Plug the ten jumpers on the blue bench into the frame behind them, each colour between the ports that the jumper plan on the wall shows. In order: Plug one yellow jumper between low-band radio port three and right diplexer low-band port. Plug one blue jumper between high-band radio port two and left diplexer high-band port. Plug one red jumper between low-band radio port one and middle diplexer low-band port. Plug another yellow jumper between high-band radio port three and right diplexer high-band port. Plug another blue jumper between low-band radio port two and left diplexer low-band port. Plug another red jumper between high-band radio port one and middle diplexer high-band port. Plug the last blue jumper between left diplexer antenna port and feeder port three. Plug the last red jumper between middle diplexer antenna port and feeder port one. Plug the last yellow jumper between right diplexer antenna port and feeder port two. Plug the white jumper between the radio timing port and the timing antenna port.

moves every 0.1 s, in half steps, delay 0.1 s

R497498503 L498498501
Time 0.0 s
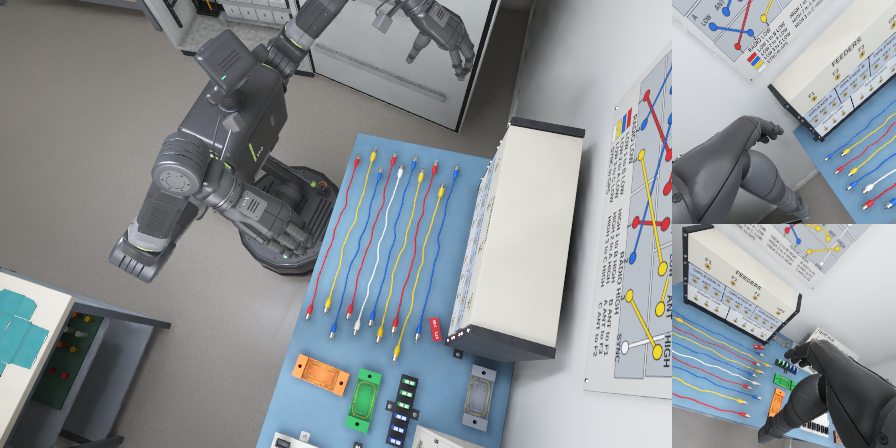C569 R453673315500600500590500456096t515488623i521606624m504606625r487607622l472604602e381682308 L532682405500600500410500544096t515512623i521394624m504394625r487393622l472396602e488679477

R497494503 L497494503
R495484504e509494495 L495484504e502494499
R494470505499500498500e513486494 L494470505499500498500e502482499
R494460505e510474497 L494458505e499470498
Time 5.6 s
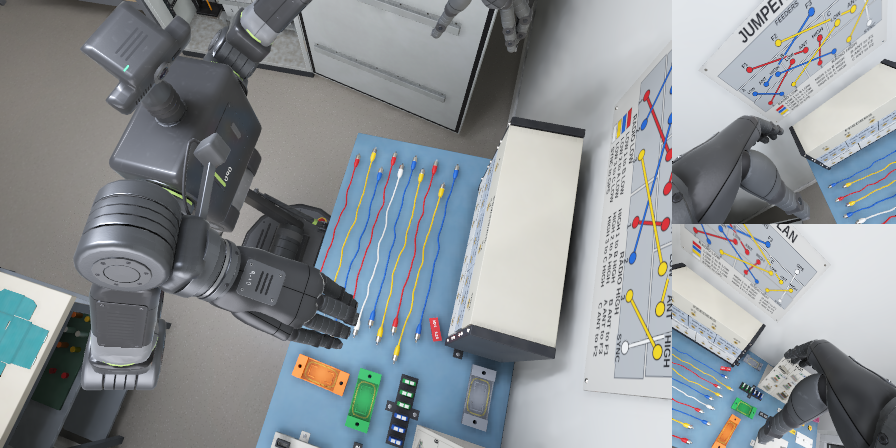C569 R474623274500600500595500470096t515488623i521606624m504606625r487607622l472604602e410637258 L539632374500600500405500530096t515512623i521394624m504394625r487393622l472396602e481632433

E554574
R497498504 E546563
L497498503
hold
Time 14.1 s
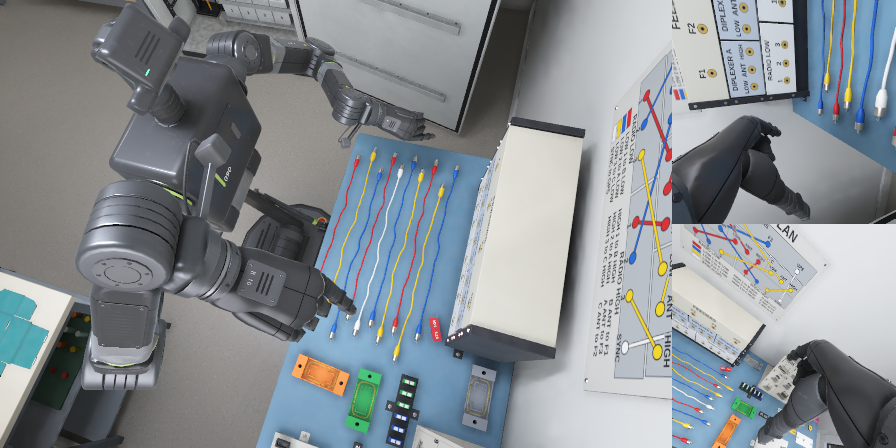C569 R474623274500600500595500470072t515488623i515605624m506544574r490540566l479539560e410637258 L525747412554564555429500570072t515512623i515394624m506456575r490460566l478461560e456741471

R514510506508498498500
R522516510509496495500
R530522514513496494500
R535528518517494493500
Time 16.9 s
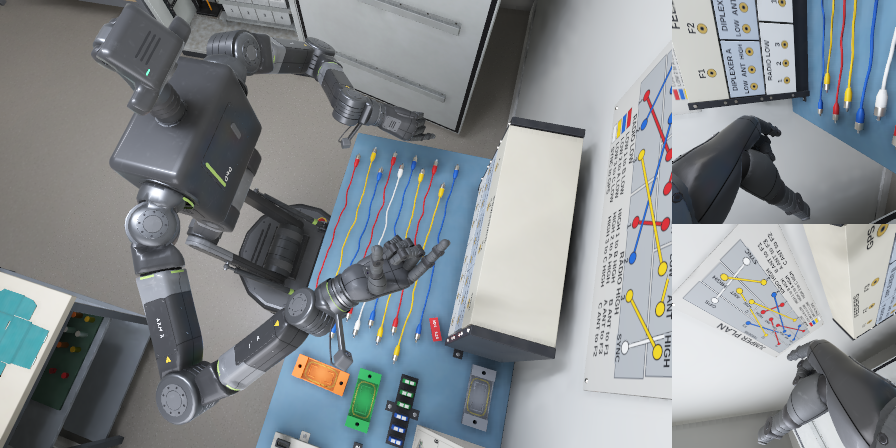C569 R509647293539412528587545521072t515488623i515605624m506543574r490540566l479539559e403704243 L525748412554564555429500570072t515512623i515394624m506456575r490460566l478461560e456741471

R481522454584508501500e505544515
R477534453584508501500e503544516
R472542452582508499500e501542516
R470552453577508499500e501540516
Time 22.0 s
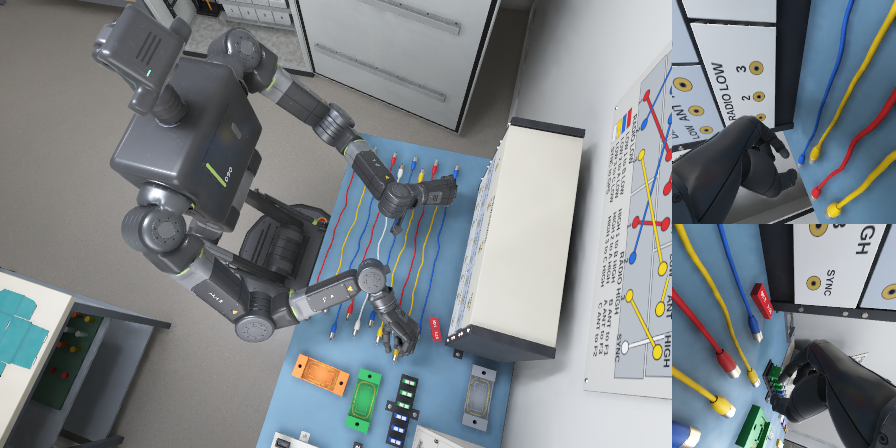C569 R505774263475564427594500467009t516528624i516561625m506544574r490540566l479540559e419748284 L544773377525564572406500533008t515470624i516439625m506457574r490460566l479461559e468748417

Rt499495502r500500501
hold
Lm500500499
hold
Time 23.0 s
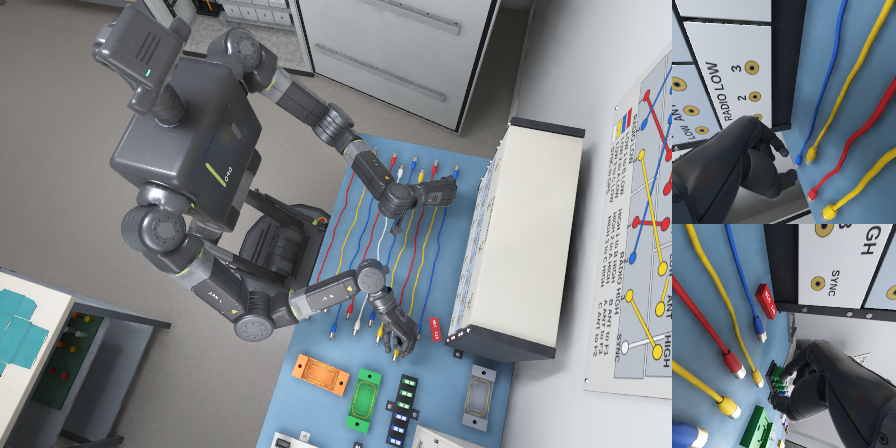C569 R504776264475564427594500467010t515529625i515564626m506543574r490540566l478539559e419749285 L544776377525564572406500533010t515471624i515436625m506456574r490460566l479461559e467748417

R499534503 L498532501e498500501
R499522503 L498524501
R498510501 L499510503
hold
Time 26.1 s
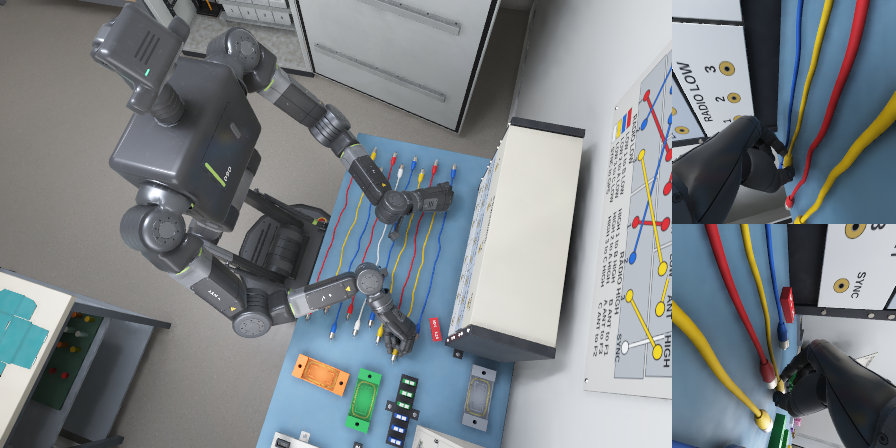C569 R505785264479564426595495468003t513533625i515559627m506543574r490540566l478539559e416751287 L544785377529564571406505533002t513465625i515440626m506456574r490460566l479461559e465750417

Rt503509497i502490496m500500498r500500497l501501498 Lt503490497i502510496m500500497r500500497l500500498
Rt503513495i503486494m500500497 Lt503488497i502513496l500500497
Rm500500497r500500497l501501497 Li502512496m500500497r500500497
Rt502513496i502485495m500500497r500500497 Lm500500497r500500497l501499497
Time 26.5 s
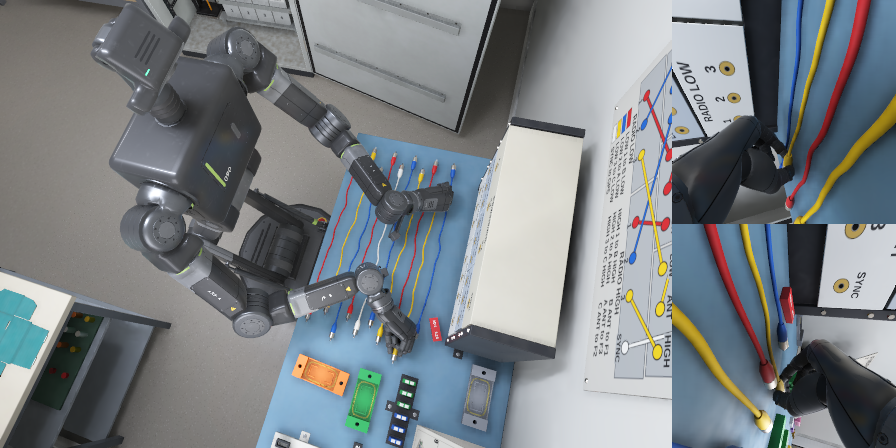C569 R505785264479564426595495468002t514534624i516558626m506543572r490540564l479539558e416751287 L544785377529564571406505533001t513465624i516441626m506456572r490460564l479461557e465750417

Rm500500497r500500497l500500498 Lm500500497r500500497
Rm500500497r500500497l500500498 Lm500500497r500500497l500499498
Lm500500497r500500497l500500498
Rm500500497r500500497l500501498
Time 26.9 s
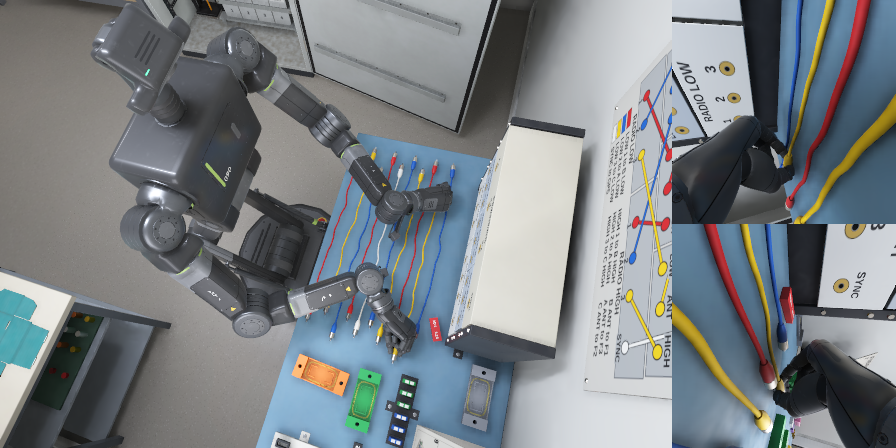C569 R505785264479564426595494468001t513534624i516558626m506543568r490540561l479540555e416751287 L544785377529564571406505533001t513464624i516441626m506456568r491460560l479460554e465750417

Lm500500497r499499498l500499498
Rm500500497r500501498l500501498
Lm500500497r500499498
Rm500501498r499501499l500501498
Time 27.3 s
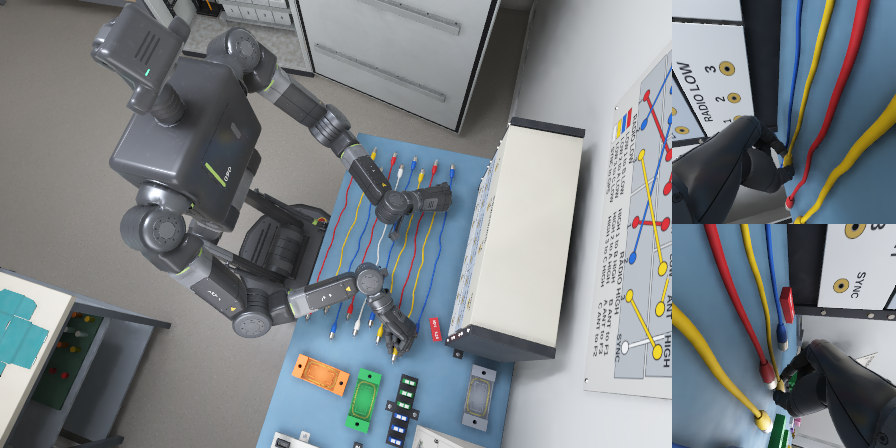C569 R505785264479564426595494468002t513534624i516558626m506544565r490541558l478541552e416751287 L544785377529564571406505533001t513464624i516441626m507456565r490459558l479459552e465750417

hold
R498498501t503515495i503483494m500501499r500501499 L499498503t502487496i502514495m500499499r499498499l500499499
R496484501t503517495i503482493 L497482505t503486495i503516494
R494462502i503481493r500502499 L495462506t503485495
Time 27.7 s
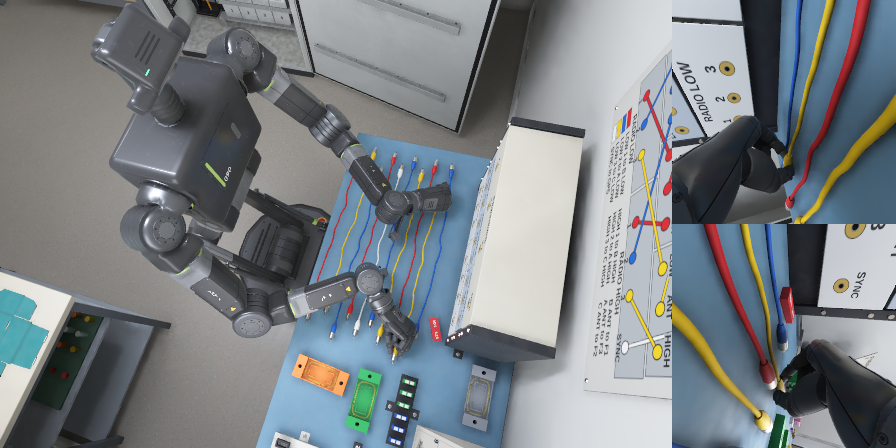C569 R505785264479564426595495468002t514534624i516558626m506545563r490542556l478542551e416751286 L544785377529564571406505533001t513464624i516441625m507455563r490458556l478458551e465750418

R494436502t502513496i502486495m500500499 L495436504t502489496i502512496
R494422502t502508498i502491497 L492422502t501493498i501508498
R495424504t502509497m500500501r500500501l500500501 L490426501m500500501l500501501
R497442505 L490444503r500500501
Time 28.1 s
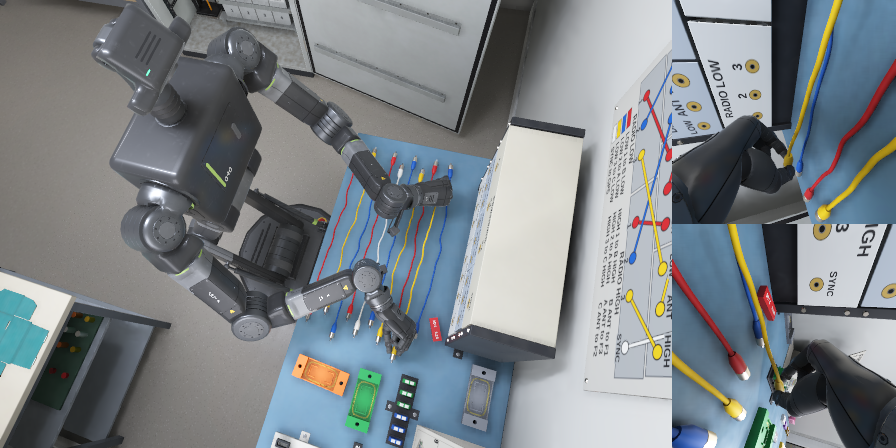C569 R504772264479564426595495468003t514534625i516558626m506545563r490543556l478542550e417749284 L543772377529564571406505533002t514465624i516441626m507455563r490457556l478458551e467749419

R499466503 L495466504
hold
hold
hold
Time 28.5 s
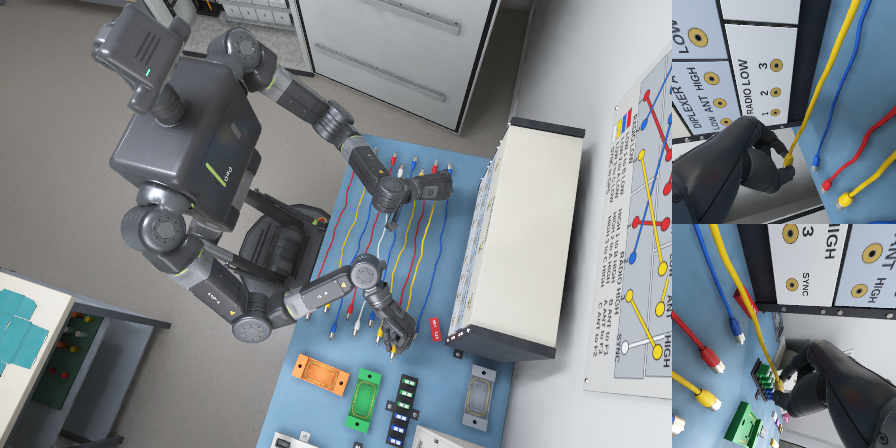C569 R504767265479564426595495468003t514534624i517558626m506545564r490543557l478542551e418748283 L542767377528564571406505533002t514465624i516441626m507455563r490457557l478459552e468748419

hold
hold
hold
hold
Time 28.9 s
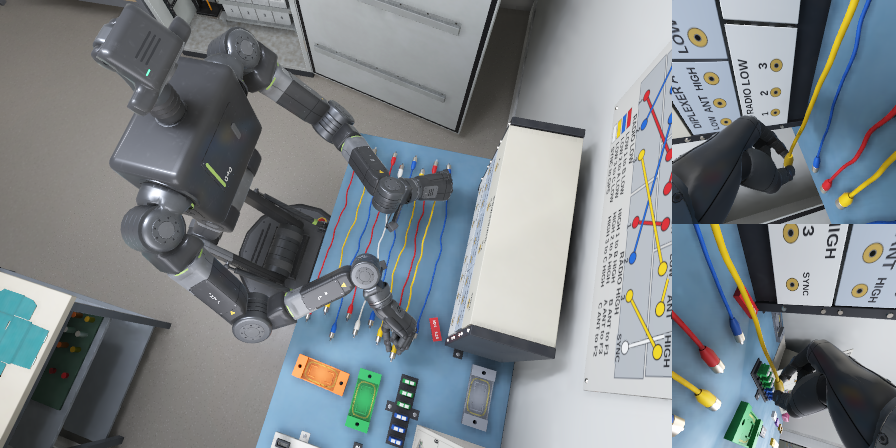C569 R504767265479564426595495468003t514534624i517558626m506545564r490543557l478542551e418748283 L542767377528564571406505533002t514465624i516441626m507455563r490457557l478459552e468748419

hold
hold
hold
hold
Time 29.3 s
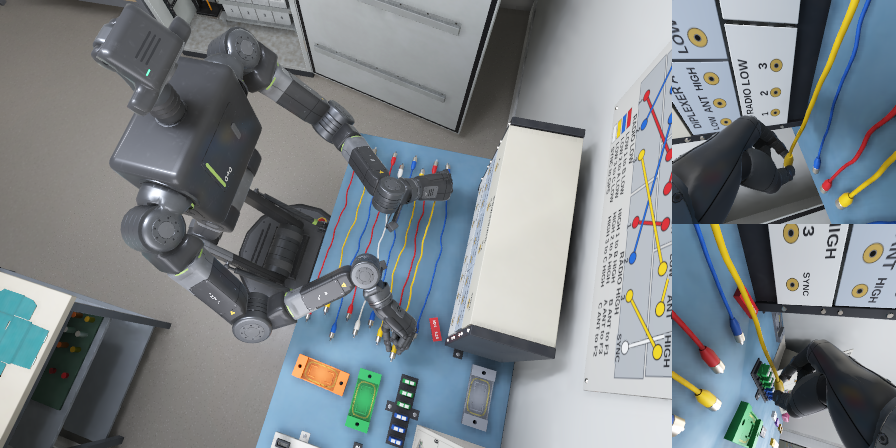C569 R504767265479564426595495468003t514534624i517558626m506545564r490543557l478542551e418748283 L542767377528564571406505533002t514465624i516441626m507455563r490457557l478459552e468748419

hold
hold
R498484507500494500500 L493484498500506500500
R495468512500486500500 L486470494500514500500
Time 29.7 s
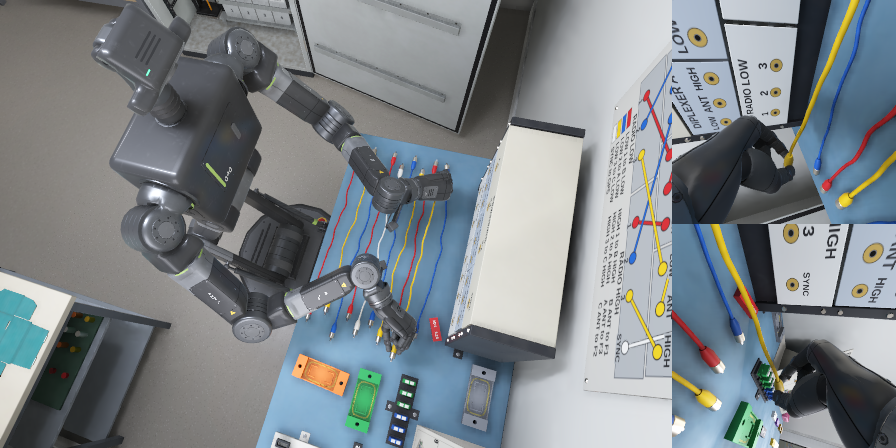C569 R504767265479564426595495468003t514534624i517558626m506545564r490543557l478542551e417748283 L542766377529564571406505533002t514465624i516441626m507455563r490457557l478459552e468748419

R491450519500476500500 L476450491500526500500
R489436526498466501500e482486464 L469436487501534502500e510494537
R491428530499462503500e483480459 L468428485503538501500
R493432532501462502500t502510498i501490497 L470434484502538499500i501509497m500500501
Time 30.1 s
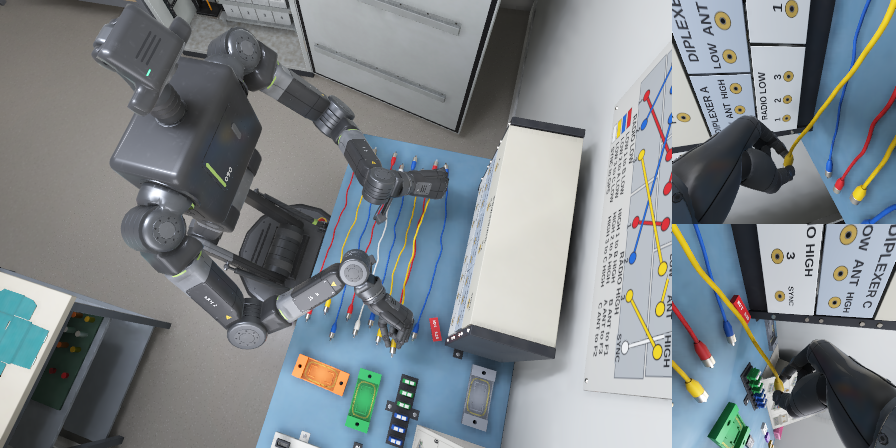C569 R503758268491564424599495484003t514534624i517558626m506545564r490543557l478542551e415747279 L538757375540564566413505549002t514465624i516441626m507455563r490457557l478459552e468748424

R502444533501462502500t502509498 L476452483500538500500t501490497i501510496
R510458537500460500500 L480472483501538502500t501492498i501509497
R515470539498460501500 L486490481501538502500i501507498
R517478541500462500500r500499500 L488498481501538502500t502492498
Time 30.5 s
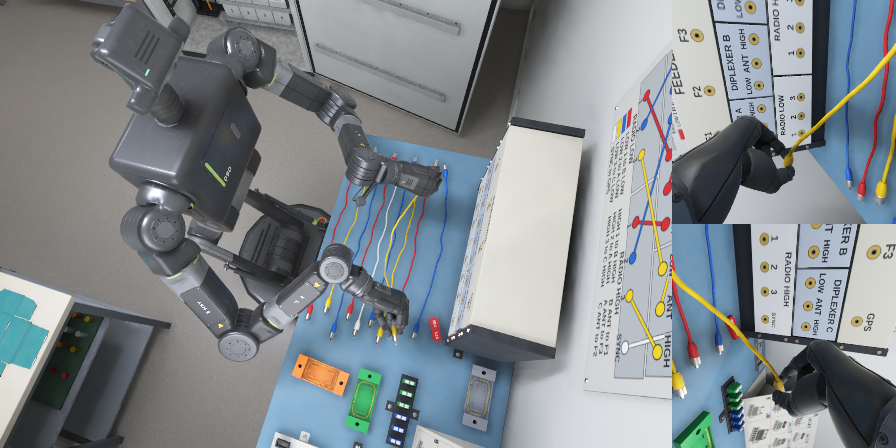C569 R505745276515564424599496516003t514534625i516558626m506545564r490543557l478542551e412743271 L533747370558564551432504573002t513465624i516441625m507455564r490457557l478459552e470746433

R519482540501462502500 L488502483502540499500l501500500
R520482542501460502500t502510497 L488502483502540499500i501509497
R519482540498460501500 L490504480501540502500i501508498
R519482540500462500500t502512496i502488496r500501499 L490502480501538502500i501509497
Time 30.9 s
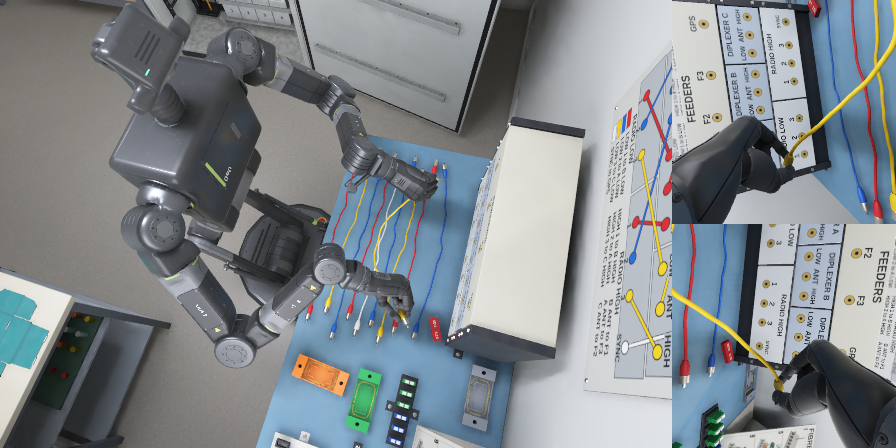C569 R510742285535563431590498543003t514534625i516558626m506545564r490542557l478542551e412740268 L532748365570563533456502590002t514465624i516441626m507455564r490457557l478459552e470745441

R519480540501462502500t502513496i502486495m500500499 L490500482500538500500
R518480538501460502500t502512497i502488496 L490502482500540500500i501508498
R520480538500460500500t502513496i502486495 L492502482501540502500i501508498
R521482540500460500500t502515495i502485494 L492502482501538502500t501490497i502510497m500500499
